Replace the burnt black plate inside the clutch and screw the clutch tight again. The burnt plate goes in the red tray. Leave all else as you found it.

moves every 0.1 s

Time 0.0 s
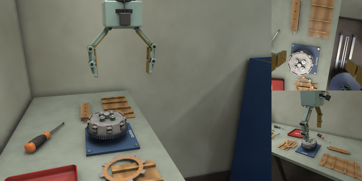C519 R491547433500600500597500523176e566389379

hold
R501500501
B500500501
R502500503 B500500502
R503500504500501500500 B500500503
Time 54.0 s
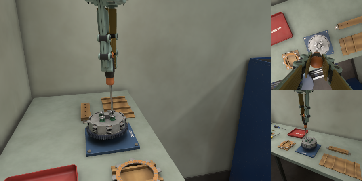C519 R482531407500600500514500599031e566374364

R502502498500459500500
R501502499500458500500
R500502499500459499500
R501502499500459499500
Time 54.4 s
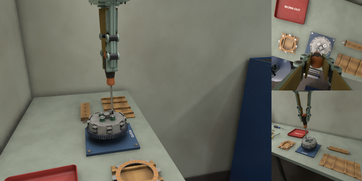C519 R483531407500600500455500589031e566374364

R502502499500459500500
R502502499500459500500
R502502500500459499500
R501502500500458499500
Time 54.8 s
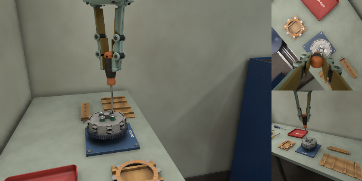C519 R483531406500600500412500547031e567373364

R502502500500459500500
R502502500500459500500
R501502500500459499500
R501502501500459499500
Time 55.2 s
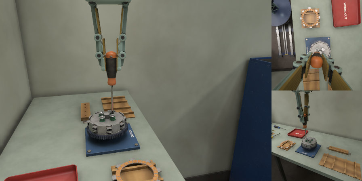C519 R484531407500600500401500488031e567373364

R501502501500459500500
R502502501500459500500
R501502501500459499500
R500500501500469499500
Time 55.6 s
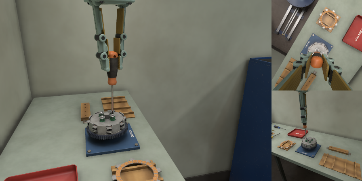C519 R484531407500600500425500433031e567373364

R501496500500488500500
R501494499500510500500
R500495499500528500500
R499499499500538500500
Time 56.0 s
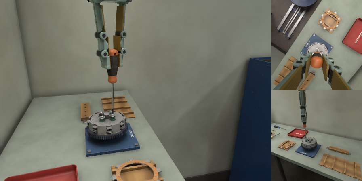C519 R484529407500600500420500441031e568373364

R499501499500541499500
R499500499500541500500
R498500499500541500500
R499499499500541500500
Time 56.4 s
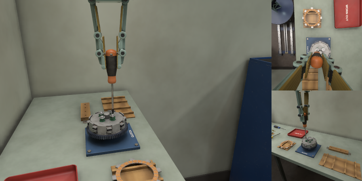C519 R484529407500600500400500499031e567373364

R498500499500541500500
R499500500500541500500
R499500500500541500500
R499500500500541500500
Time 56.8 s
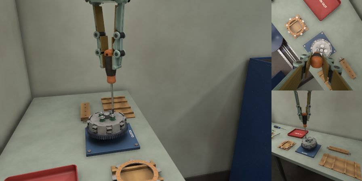C519 R484529406500600500418500557031e567373364

R498499500500541500500
R498499500500541501500
R499500501500542500500
R499500501500542500500
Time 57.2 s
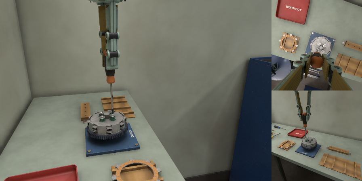C519 R483529406500600500467500595031e567373364

R499500501500541500500
R499499501500541500500
R499499502500541500500
R500500502500541500500
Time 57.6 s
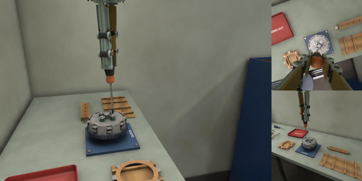C519 R482529407500600500521500598031e567374364

R500500501500541500500
R500500501500541501500
R501500501500541500500
R501500502500541500500
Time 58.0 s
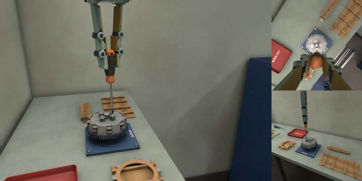C519 R483529408500600500579500561031e567374364

R500499502500541500500
R501499501500541500500
R501500500500541500500
R501500500500542500500
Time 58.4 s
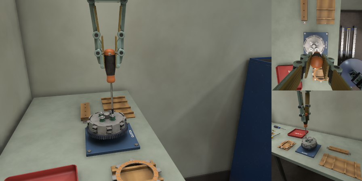C519 R483529408500600500600500503031e567374364

R501500501500541500500
R502500501500541500500
R502500500500541500500
R501501500500534500500
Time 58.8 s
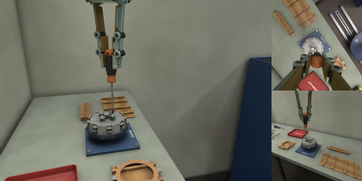C519 R484529408500600500583500444031e567373364

R500503500500520500500
R500505500500508500500
R500504500
R501502500500501500500
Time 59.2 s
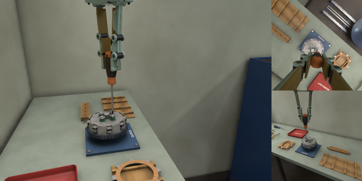C519 R484531408500600500571500429031e566374365

R500502500
hold
hold
R500502500500483500500
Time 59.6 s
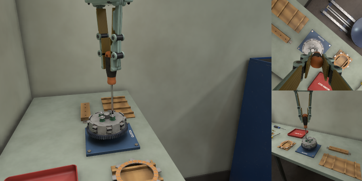C519 R484531408500600500570500429031e566374365

R500502500500466500500
R499502500500459500500
R499502499500459500500
R499502499500459500500
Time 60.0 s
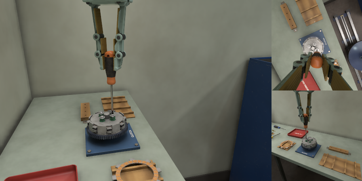C519 R483531408500600500597500476031e566374365

R499502499500459500500
R499502499500459500500
R499502499500459500500
R500502498500458500500
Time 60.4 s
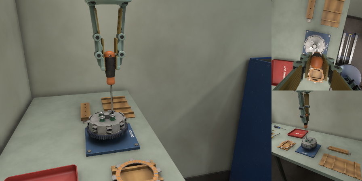C519 R483531408500600500593500535031e566374365

R500502498500458500500
R500502498500459500500
R500502499500459499500
R500502499500459499500
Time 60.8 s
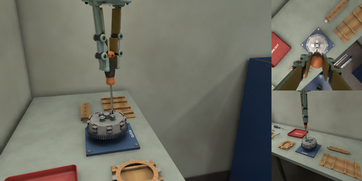C519 R483530407500600500556500583031e566374364

R500502498500459500500
R501502498500459500500
R501502498500459499500
R501502499500459499500
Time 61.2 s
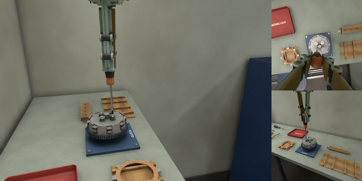C519 R483530407500600500498500600031e566374364

R502502499500459500500
R502502499500459500500
R501502499500459499500
R501502499500459499500
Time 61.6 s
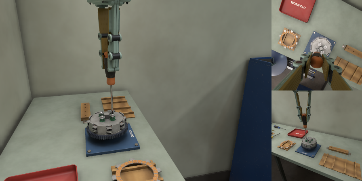C519 R483530407500600500442500581031e567374364

R502502499500459499500
R502502499500459500500
R502502500500459499500
R502502500500459499500
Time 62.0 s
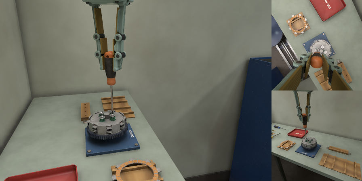C519 R484530406500600500406500533031e567373364

R502502500500459500500
R502502500500459500500
R501502501500459499500
R501502501500459499500
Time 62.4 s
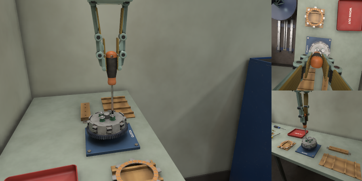C519 R484530407500600500404500473031e567373364

R501502501500459500500
R502502501500459500500
R501500500500469500500
R501496500500488500500
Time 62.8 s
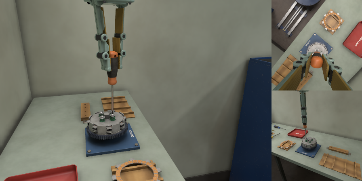C519 R484530407500600500432500427031e567373364

R500494499500510500500
R500495499500528499500
R499499499500538499500
R499501499500541500500
